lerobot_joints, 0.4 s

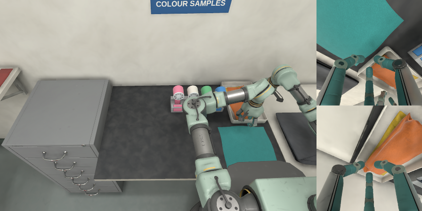R joints 67 22 -44 84 93 -131 -2, 656 -181 93, 39 1 -92, 3 100 2, 26, tips 0 -21 146, 19 11 147, -18 10 147. L joints 87 8 -79 93 -133 114 116, 477 -66 93, 5 -14 -99, 37 92 -11, 26, tips 0 21 147, 18 -10 147, -19 -10 147. Torso joints 249. Base. Camera -50 390 892, 63 -1 -78, -4 -100 -2
{"right_j1.pos": 67.4, "right_j2.pos": 22.4, "right_j3.pos": -44.0, "right_j4.pos": 84.4, "right_j5.pos": 92.8, "right_j6.pos": -131.1, "right_j7.pos": -1.5, "right_grip.pos": 19, "right_thumb_x.pos": 0.0, "right_thumb_y.pos": -21.0, "right_thumb_z.pos": 146.5, "right_index_x.pos": 18.7, "right_index_y.pos": 11.0, "right_index_z.pos": 146.6, "right_middle_x.pos": -17.9, "right_middle_y.pos": 10.5, "right_middle_z.pos": 146.6, "left_j1.pos": 86.7, "left_j2.pos": 7.7, "left_j3.pos": -78.7, "left_j4.pos": 93.4, "left_j5.pos": -132.7, "left_j6.pos": 113.6, "left_j7.pos": 115.7, "left_grip.pos": 18, "left_thumb_x.pos": 0.0, "left_thumb_y.pos": 20.8, "left_thumb_z.pos": 146.7, "left_index_x.pos": 18.4, "left_index_y.pos": -10.4, "left_index_z.pos": 147.0, "left_middle_x.pos": -18.7, "left_middle_y.pos": -10.3, "left_middle_z.pos": 146.9, "t1.pos": 248.6, "forward.pos": 0.0, "left.pos": 0.0, "turn_left.pos": 0.0}

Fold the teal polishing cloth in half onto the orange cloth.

{"right_j1.pos": 77.0, "right_j2.pos": 35.9, "right_j3.pos": -68.1, "right_j4.pos": 105.2, "right_j5.pos": 121.9, "right_j6.pos": -134.5, "right_j7.pos": 54.8, "right_grip.pos": 18, "right_thumb_x.pos": 0.0, "right_thumb_y.pos": -21.3, "right_thumb_z.pos": 146.3, "right_index_x.pos": 17.7, "right_index_y.pos": 11.0, "right_index_z.pos": 146.6, "right_middle_x.pos": -17.8, "right_middle_y.pos": 10.5, "right_middle_z.pos": 146.6, "left_j1.pos": 86.6, "left_j2.pos": 17.9, "left_j3.pos": -81.9, "left_j4.pos": 110.0, "left_j5.pos": -128.2, "left_j6.pos": 113.5, "left_j7.pos": 102.9, "left_grip.pos": 18, "left_thumb_x.pos": 0.0, "left_thumb_y.pos": 20.8, "left_thumb_z.pos": 147.0, "left_index_x.pos": 18.3, "left_index_y.pos": -10.3, "left_index_z.pos": 147.0, "left_middle_x.pos": -18.5, "left_middle_y.pos": -10.1, "left_middle_z.pos": 146.8, "t1.pos": 248.9, "forward.pos": 0.0, "left.pos": -0.1, "turn_left.pos": 0.0}
